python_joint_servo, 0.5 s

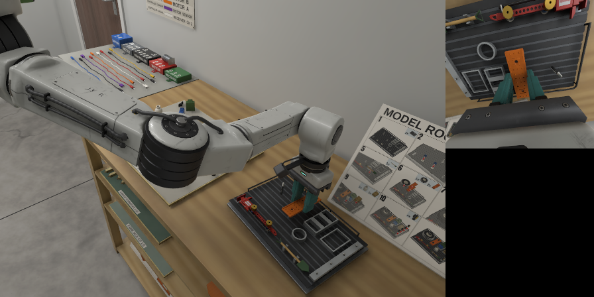R joints 72 76 -97 76 77 -80 14, 808 -396 64, 0 0 -100, 15 99 0, 31. Torso joints 469. Base. Camera 270 -661 649, 55 58 -60, 74 -67 3
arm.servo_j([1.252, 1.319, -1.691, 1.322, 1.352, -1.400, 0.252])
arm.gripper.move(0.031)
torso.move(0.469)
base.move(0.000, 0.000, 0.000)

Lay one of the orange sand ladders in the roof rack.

arm.servo_j([1.246, 1.300, -1.697, 1.303, 1.338, -1.385, 0.245])
arm.gripper.move(0.020)
